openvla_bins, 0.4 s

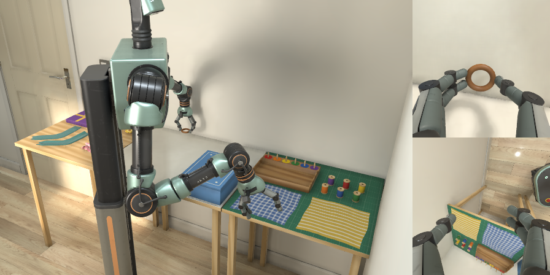R 192 245 1281, 42 79 44, -88 24 41, 92, tips 0 -55 146, 12 54 147, -12 54 147. L -122 -50 2243, 1 90 44, -95 -13 28, 48, tips 0 32 145, 12 -32 146, -12 -33 146. Base. Camera 1819, 0 -90 -44

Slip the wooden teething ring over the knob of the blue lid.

128 128 128 128 128 128 186 128 128 128 128 128 128 128 128 128 147 129 109 128 126 128 66 128 128 128 128 128 128 128 128 128 128 128 128
